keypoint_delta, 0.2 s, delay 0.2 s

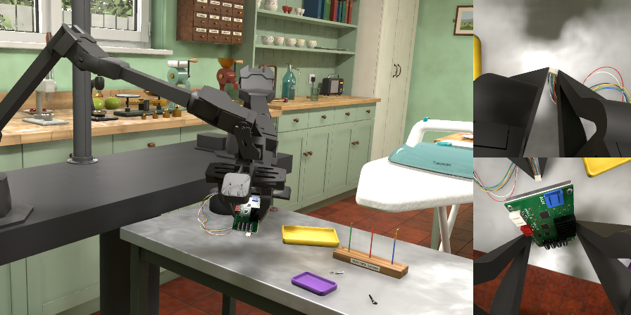R 35 310 975, 7 94 33, 98 0 -19, 49. L 48 374 1074, -14 90 -42, -97 -3 26, 10. Camera 391, 1 20 98, 100 -5 0

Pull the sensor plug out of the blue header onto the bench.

R500500500510500498490500502 L500500499483499502518500493
